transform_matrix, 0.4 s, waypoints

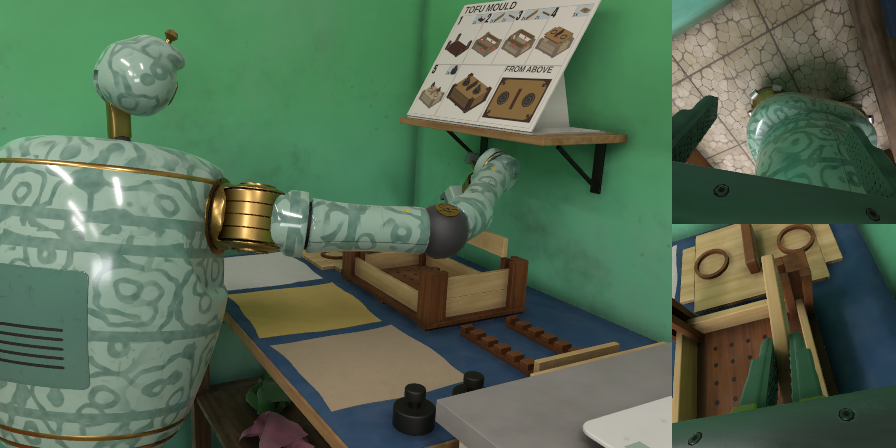R 627 -519 975, 58 47 -66, 62 -78 -1, 11. L 324 165 638, 0 0 -100, 0 -100 0, 110. Base. Camera -833 -596 1307, 95 22 -23, 23 -97 2
right matrix: 0.525 0.621 0.583 0.627 0.405 -0.784 0.470 -0.519 0.749 -0.011 -0.663 0.975; gripper: 0.011
left matrix: 1.000 0.000 -0.001 0.324 0.000 -1.000 0.002 0.165 -0.001 -0.002 -1.000 0.638; gripper: 0.110
base: 0.000 0.000 0.000

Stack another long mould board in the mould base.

right matrix: 0.518 0.642 0.565 0.654 0.424 -0.767 0.482 -0.528 0.743 -0.010 -0.670 0.972; gripper: 0.000
left matrix: 1.000 0.000 -0.001 0.325 0.000 -1.000 0.001 0.165 -0.001 -0.001 -1.000 0.638
